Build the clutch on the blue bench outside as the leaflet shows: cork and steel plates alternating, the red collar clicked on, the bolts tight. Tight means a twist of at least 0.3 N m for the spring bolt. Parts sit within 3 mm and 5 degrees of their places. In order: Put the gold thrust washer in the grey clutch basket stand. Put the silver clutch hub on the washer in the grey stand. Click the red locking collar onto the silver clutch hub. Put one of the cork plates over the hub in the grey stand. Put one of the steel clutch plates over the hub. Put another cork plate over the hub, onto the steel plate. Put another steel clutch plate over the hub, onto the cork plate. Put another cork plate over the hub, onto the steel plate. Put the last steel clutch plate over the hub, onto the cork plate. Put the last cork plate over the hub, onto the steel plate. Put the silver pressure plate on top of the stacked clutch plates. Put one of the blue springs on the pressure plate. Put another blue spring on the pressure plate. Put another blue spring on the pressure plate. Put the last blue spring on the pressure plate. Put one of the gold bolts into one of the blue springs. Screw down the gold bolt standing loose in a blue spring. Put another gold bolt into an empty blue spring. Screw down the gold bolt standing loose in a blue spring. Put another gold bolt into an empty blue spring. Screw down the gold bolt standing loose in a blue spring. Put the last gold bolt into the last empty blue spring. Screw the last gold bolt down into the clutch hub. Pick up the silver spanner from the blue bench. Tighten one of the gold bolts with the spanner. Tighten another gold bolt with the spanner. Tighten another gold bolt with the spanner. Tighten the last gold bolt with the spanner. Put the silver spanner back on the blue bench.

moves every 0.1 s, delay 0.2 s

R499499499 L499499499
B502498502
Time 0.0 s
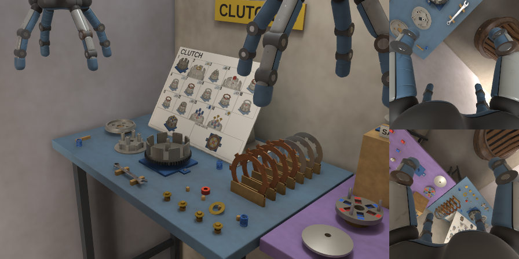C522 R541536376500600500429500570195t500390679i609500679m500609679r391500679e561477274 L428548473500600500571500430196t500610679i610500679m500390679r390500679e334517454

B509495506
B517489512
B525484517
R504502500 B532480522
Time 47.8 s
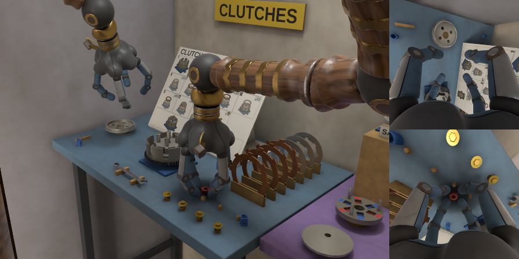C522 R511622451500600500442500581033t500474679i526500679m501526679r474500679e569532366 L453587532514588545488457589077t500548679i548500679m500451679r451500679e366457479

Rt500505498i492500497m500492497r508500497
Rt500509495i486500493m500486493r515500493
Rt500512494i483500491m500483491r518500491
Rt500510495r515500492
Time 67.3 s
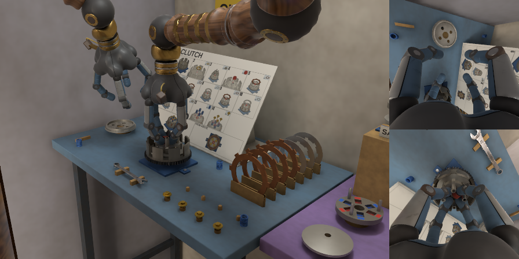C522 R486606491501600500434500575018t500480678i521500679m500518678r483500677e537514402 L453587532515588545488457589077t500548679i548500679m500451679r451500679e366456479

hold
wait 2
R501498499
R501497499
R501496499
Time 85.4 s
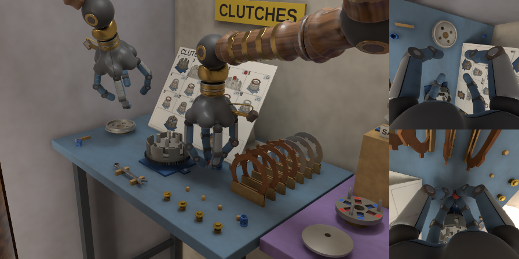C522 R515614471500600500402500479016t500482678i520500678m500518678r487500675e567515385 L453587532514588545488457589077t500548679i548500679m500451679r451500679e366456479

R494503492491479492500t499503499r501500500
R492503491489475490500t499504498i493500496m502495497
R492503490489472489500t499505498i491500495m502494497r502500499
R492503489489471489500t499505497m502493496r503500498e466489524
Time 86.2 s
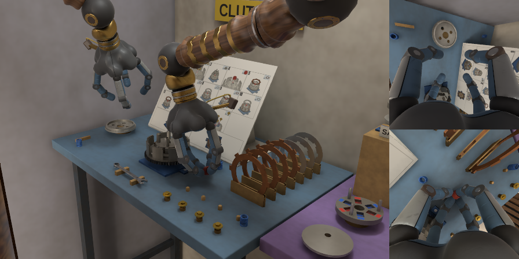C522 R510617464533593483440506420015t500482677i519500678m499517677r490500673e545507403 L453587532514588545488457589077t500548679i548500679m500451679r451500679e366456479

R496508492493483493500t499505497
R498509495496490496500t499505497m503494497
R499507497t499505497
R500503498t498505498
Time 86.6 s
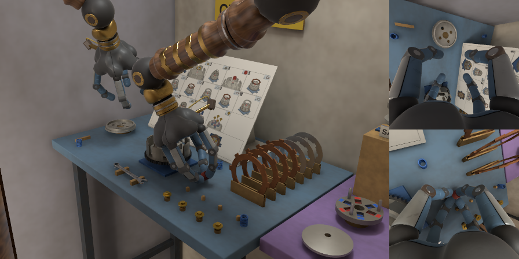C522 R508620461548586484468500405015t500482677i519500678m499517677r490500673e536508406 L453587532515588545488457589077t500548679i548500679m500451679r451500679e366456479

Rt498505498
Rt498505497
Rt498505497
R500499499t499504498i494500497m502495498
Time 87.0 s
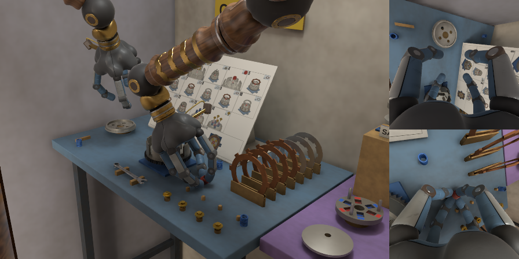C522 R508622461549586484469500405016t500482678i519500678m499518677r490500673e536508406 L453587532514588545488457589077t500548679i548500679m500451679r451500679e366456479

R500498499t500501500i498500499m501498499
R500495499t500499500i501500500m500501500r499500500
R501492499t500499500i501500500m500501500r498500500
R501490498t500498500i502500500m500502500r497500501
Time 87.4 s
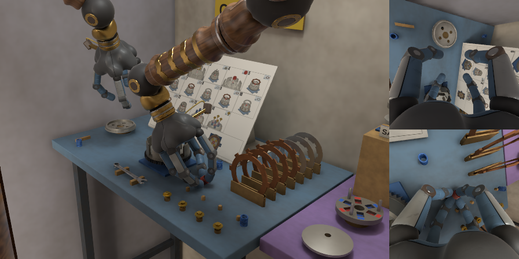C522 R508621461549586484469500405017t500482678i520500678m499518677r490500673e536508406 L453587532515588545488457589077t500548679i548500679m500451679r451500679e366456479

R500489498t500497500i502500500m500503500r497500501
R500489499t500496500i504500500m500504500r495500501
R500490499t500496501m501504501r491500503
R500492498t500496501m501504501r490500504
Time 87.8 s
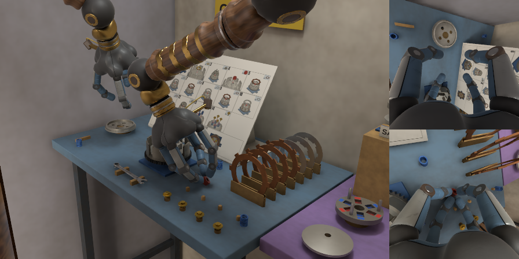C522 R508617461549586484469500405022t500479678i522500678m499521677r488500674e538506406 L453587532514588545488457589077t500548679i548500679m500451679r451500679e366456479

R500495498i502500501m501503501r491500504
Rr494500503
hold
Rm500501500r498500500
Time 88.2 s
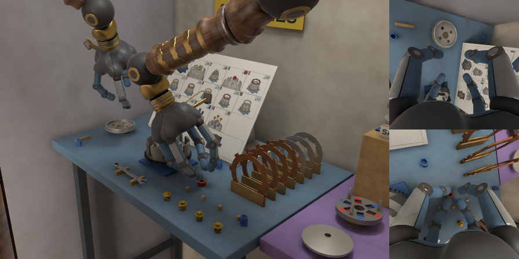C522 R508615461549586484469500405031t500474679i525500678m500525678r477500678e539505406 L453587532515588545488457589077t500548679i548500679m500451679r451500679e366456479

Rt500499500i501500500m500502500r498500500
R501497499502503501500
R502495499504507502500e507497499
R502491498507514505500e516497496
R502489498511520507500e525499491
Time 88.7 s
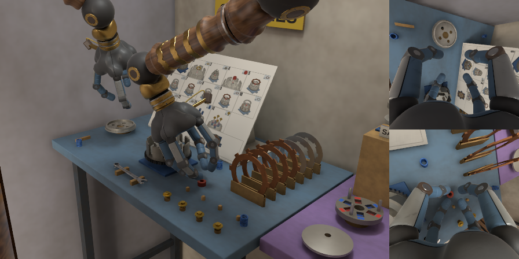C522 R508614461548586484466502406033t500474679i527500679m500527678r474500678e541505406 L453587532515588545488457589077t500548679i548500679m500451679r451500679e366456479

R503489498513524509500
R503490497512527509500
R503492498512528510500
R503496498512528510500
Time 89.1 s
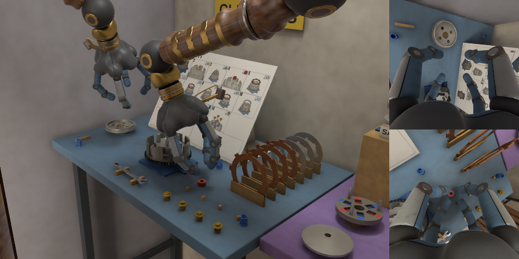C522 R509610461533593486438511422034t500473679i527500679m500527678r474500679e554505400 L453587532515588545488457589077t500548679i548500679m500451679r451500679e366456479

R503500497510528510500e524514477
R502503497509528510500
R502506498508526510500
R501508498507523509500
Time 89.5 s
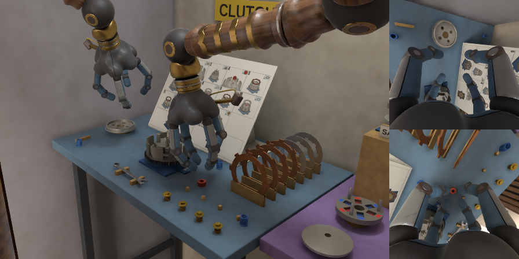C522 R509610460515599492410510458034t500473679i527500679m500527678r474500679e566512388 L453587532515588545488457589077t500548679i548500679m500451679r451500679e366456479

R501507498505517507500
R501504498503510505500
R501502499502505502500
hold
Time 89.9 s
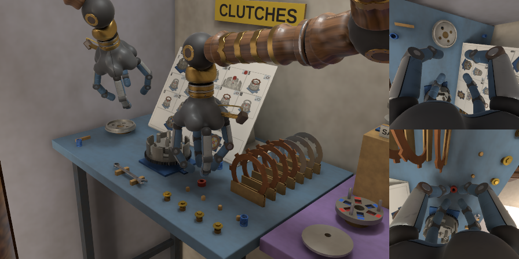C522 R509613460501600499401501488034t500473679i527500679m500527678r474500679e570519379 L453587532515588545488457589077t500548679i548500679m500451679r451500679e366456479

hold
hold
R501503498
R501508497
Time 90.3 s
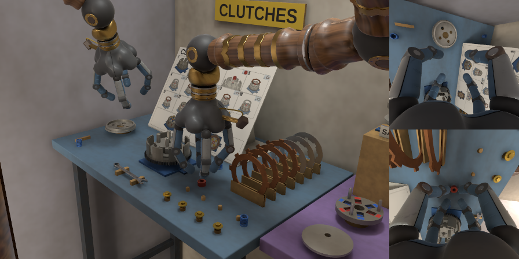C522 R509613461500600500400500491034t500473679i527500679m500527678r474500679e570519379 L453587532515588545488457589077t500548679i548500679m500451679r451500679e366457479

R500514497
R500517498e493504502
R500516499
R501511499
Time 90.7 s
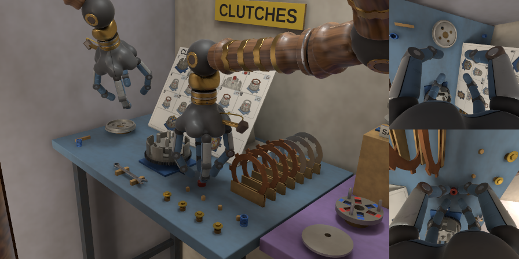C522 R509618460500600500400500491034t500473679i527500679m500527678r474500679e569521379 L453587532514588545488457589077t500548679i548500679m500451679r451500679e366456479

R500506499
hold
hold
Rm500500501
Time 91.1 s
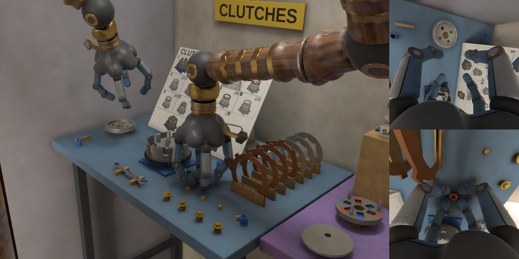C522 R509622460500600500400500491034t500474679i527500679m500527678r474500678e567522379 L453587532515588545488457589077t500548679i548500679m500451679r451500679e366456479

Rt500502500i498500500m500498500r502500500
Rt500508500i492500500m500493500r507500500
Rt500506500i494500500m500494500r505500500
Rt500504498i493500497m500493497r507500497
Rt500509495i486500493m500486493r514500493
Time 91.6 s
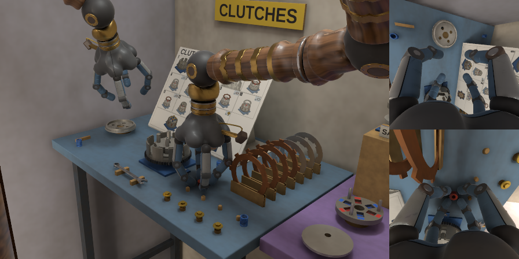C522 R509622460500600500400500491023t500480679i522500679m500522679r478500679e567522379 L453587532514588545488457589077t500548679i548500679m500451679r451500679e366457479

Rt500511494i483500491m500483491r517500491
R500498498i486500493
R500493498
R500487499m500487493
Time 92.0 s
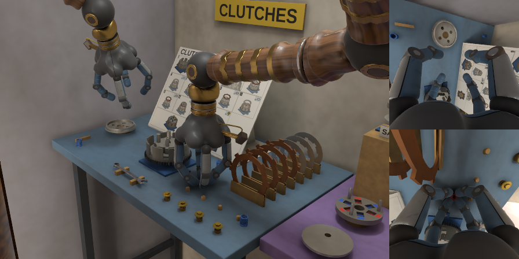C522 R509622460500600500400500491015t500482677i517500677m500517676r482500677e567522378 L453587532514588545488457589077t500548679i548500679m500451679r451500679e366456479

R499480501500501501500
R497476504500504500500
R490473513500512500500
R480472523500520500500e479491524
